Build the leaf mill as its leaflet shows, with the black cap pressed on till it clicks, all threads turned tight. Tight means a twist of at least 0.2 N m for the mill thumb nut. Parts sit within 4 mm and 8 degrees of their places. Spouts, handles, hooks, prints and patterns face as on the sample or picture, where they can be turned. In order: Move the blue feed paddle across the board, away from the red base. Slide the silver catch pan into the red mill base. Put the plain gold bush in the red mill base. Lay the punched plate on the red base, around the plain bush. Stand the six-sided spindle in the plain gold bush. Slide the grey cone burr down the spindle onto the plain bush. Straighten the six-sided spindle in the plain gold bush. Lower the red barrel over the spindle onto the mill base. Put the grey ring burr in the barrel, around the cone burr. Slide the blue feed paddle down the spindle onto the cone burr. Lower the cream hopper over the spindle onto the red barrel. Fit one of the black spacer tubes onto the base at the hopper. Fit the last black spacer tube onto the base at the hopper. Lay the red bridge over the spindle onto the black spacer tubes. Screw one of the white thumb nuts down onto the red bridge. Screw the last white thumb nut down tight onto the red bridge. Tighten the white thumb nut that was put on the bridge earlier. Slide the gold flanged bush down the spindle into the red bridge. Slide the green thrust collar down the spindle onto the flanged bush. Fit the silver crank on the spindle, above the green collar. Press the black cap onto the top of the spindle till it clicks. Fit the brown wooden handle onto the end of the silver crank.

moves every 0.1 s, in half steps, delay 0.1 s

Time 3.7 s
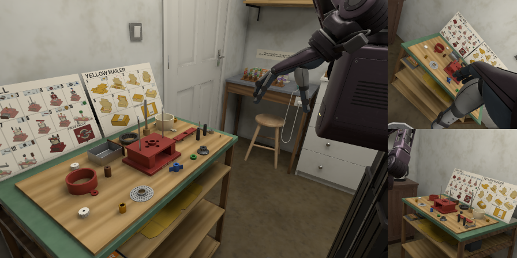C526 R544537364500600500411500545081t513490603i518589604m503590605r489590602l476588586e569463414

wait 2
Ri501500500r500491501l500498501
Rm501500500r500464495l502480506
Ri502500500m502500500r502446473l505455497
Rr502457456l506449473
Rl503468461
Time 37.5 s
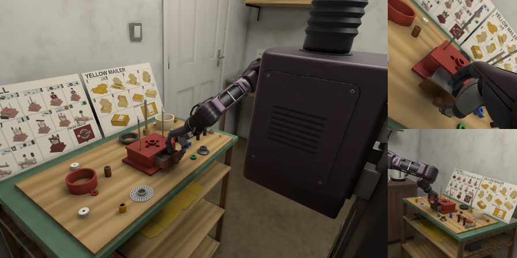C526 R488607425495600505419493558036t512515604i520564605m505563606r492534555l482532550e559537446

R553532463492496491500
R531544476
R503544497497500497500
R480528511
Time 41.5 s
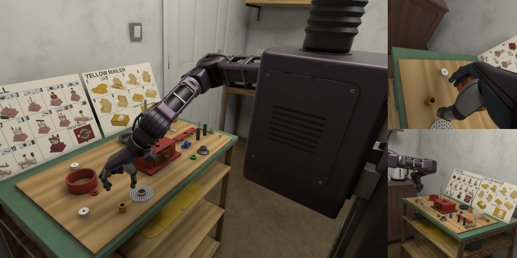C526 R452605374500600500400500491050t512508604i520570605m505570605r492534555l482532550e514534427

hold
hold
hold
R501518498t500506500i500495500m500495500
R503538500
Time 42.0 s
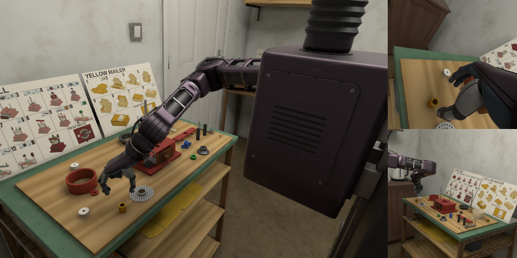C526 R452607373500600500401500489050t512508604i520570605m505570605r492534555l482532550e513537426

R504552498i500495500m500495500
R503554497t500504500i500495500m500495500e501536490
R501548498t500504500i500495500m500495500
R501536498t500504500i500495500m500496500
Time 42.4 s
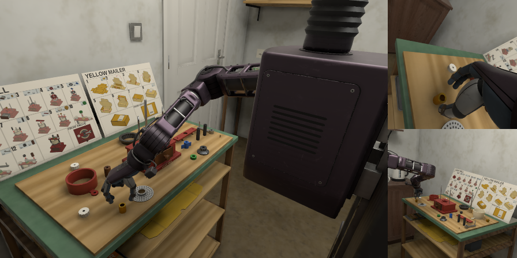C526 R452616374500600499401500489038t513514604i520564605m505564605r492534555l482532550e514543424

R501520498t500504500i500495500m500496500
Rt500504500i500495500m500496500
Rt500504500i500495500m500496500
Rt500504500i500495500m500496500
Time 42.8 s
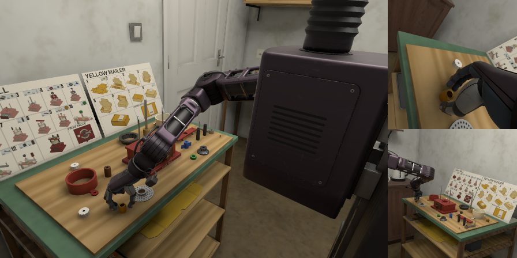C526 R452621374500600500401500489027t513518605i520558605m505559605r492534555l482532550e514547423

Rt500505500i500495500m500496500
Rt500505500i500495500m500496500
Rt500505500i500495500m500496500
Rt500505500i500495500m500496500
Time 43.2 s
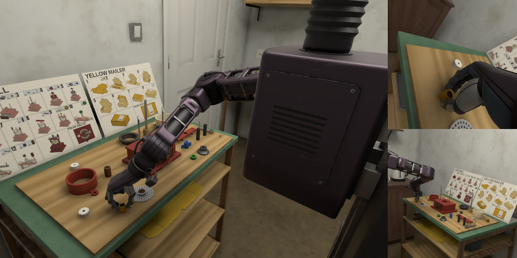C526 R452621374500600500401500490017t513524605i520552605m505554605r492534555l482532550e514547423

Rt500500499i500500499m500495500
Rt500505499i499497499m500499500
Rt501510497i499496498m500498498r500500499l500501499
Rt501511497i499495499r500500497l501500498
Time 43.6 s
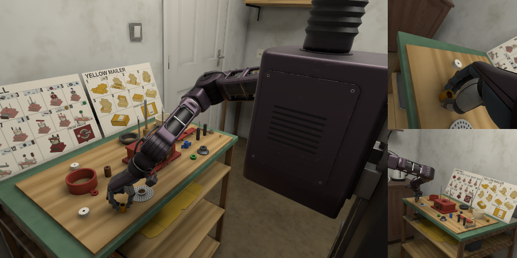C526 R452621374500600500401500490015t512524605i520550605m505551606r492534555l482532550e514547423

Rm500497498l501500498
Rl501500498
Ri499494498r499500498l500500498
R500488497m500496499r499500498l500500498
